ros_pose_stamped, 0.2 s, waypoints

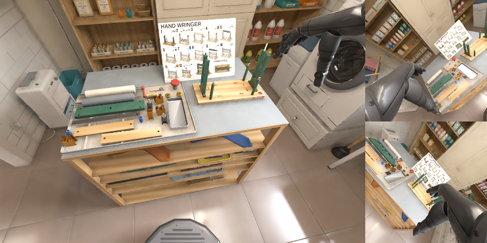R 418 -270 1220, 8 -2 -100, 89 44 6, 96, tips 15 -12 123, 21 106 124, 4 106 125, -13 107 122, -28 104 102. L 422 237 1430, 0 0 -100, -100 0 0, 96, tips 15 12 123, 21 -106 124, 4 -106 125, -13 -107 122, -28 -104 102. Base. Head 0 50. Camera 72 -1 1436, 63 0 -77, 0 -100 0
right_pose: {position: {x: 0.4177, y: -0.2698, z: 1.2200}, orientation: {x: 0.528, y: 0.848, z: 0.010, w: 0.039}}
right_gripper: {position: 0.0960}
right_thumb: {thumb_x: 0.0150, thumb_y: -0.0121, thumb_z: 0.1231}
right_index: {index_x: 0.0211, index_y: 0.1057, index_z: 0.1242}
right_middle: {middle_x: 0.0040, middle_y: 0.1063, middle_z: 0.1253}
right_ring: {ring_x: -0.0125, ring_y: 0.1067, ring_z: 0.1216}
right_little: {little_x: -0.0281, little_y: 0.1044, little_z: 0.1022}
left_pose: {position: {x: 0.4222, y: 0.2365, z: 1.4303}, orientation: {x: -0.707, y: 0.707, z: 0.000, w: 0.000}}
left_gripper: {position: 0.0960}
left_thumb: {thumb_x: 0.0150, thumb_y: 0.0120, thumb_z: 0.1231}
left_index: {index_x: 0.0211, index_y: -0.1056, index_z: 0.1242}
left_middle: {middle_x: 0.0040, middle_y: -0.1062, middle_z: 0.1253}
left_ring: {ring_x: -0.0126, ring_y: -0.1069, ring_z: 0.1215}
left_little: {little_x: -0.0282, little_y: -0.1044, little_z: 0.1022}
base: {forward: 0.0000, left: 0.0000, turn_left: 0.000}
head: {pan: -0.001, tilt: 0.873}

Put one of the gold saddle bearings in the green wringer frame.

right_pose: {position: {x: 0.4041, y: -0.2680, z: 1.2123}, orientation: {x: 0.537, y: 0.843, z: 0.002, w: 0.003}}
right_thumb: {thumb_x: 0.0149, thumb_y: -0.0120, thumb_z: 0.1231}
right_ring: {ring_x: -0.0126, ring_y: 0.1067, ring_z: 0.1216}
right_little: {little_x: -0.0282, little_y: 0.1043, little_z: 0.1022}
left_pose: {position: {x: 0.4223, y: 0.2366, z: 1.4303}, orientation: {x: -0.707, y: 0.707, z: -0.001, w: 0.000}}
